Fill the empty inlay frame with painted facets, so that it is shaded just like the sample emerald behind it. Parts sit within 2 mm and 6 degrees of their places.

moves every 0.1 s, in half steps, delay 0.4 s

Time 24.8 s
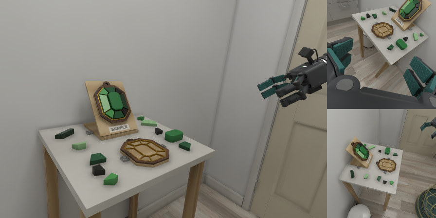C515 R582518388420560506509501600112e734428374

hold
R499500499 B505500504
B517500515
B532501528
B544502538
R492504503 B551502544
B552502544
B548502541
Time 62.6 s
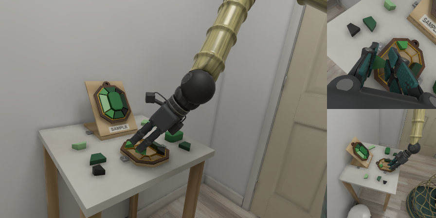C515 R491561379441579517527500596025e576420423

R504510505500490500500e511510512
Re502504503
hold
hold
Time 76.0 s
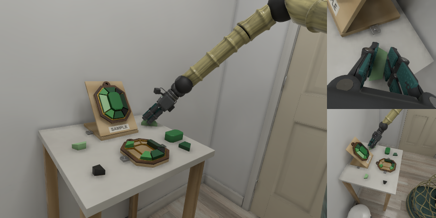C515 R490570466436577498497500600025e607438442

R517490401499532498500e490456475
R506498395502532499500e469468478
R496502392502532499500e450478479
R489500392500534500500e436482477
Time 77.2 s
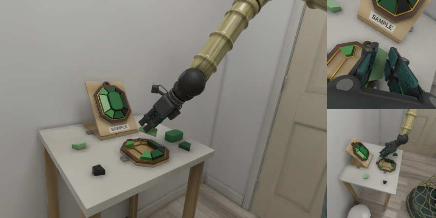C515 R491560410447577537557500582025e580420424

R490504473500508500500
R497500492
hold
hold
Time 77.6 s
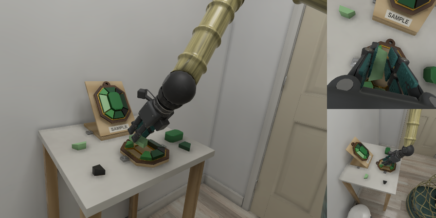C515 R485562392456577547572500569025e562422415

hold
R499500498
R499506498
R500518500
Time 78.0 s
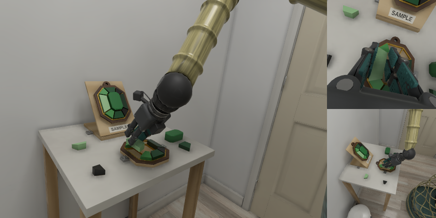C515 R484562390457577548574500567025e560422415

R498524501e486518501
R498522501
R499516498
R502512499
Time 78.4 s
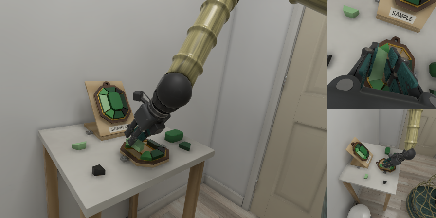C515 R484563390457577548574500568025e559424415

R502510499
R500510500
R500508500
hold
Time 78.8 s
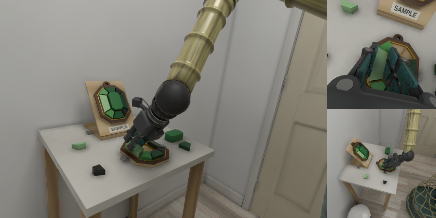C515 R484567390457577548574500568025e557427416

hold
R500502500500500500510
hold
hold
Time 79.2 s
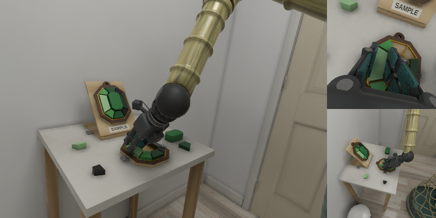C515 R484569390457576548574500567025e557428416

R499500498
R499492498
R500476500
R493464490500500500508
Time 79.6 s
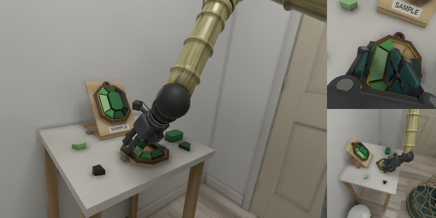C515 R484569390457577548574500567035e557428416

R478462474
R459474453e465478459
R442492433499500498500e440496447
R434506422e429512445
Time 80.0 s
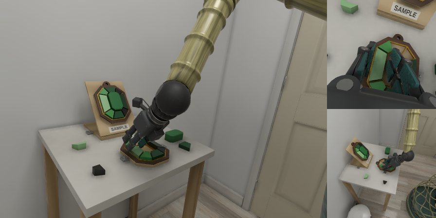C515 R484565390457577548574500568037e558425415

R433510420e427520447
R440512430499498498500e438522451
R453512445e454518464
R471508464e472514478
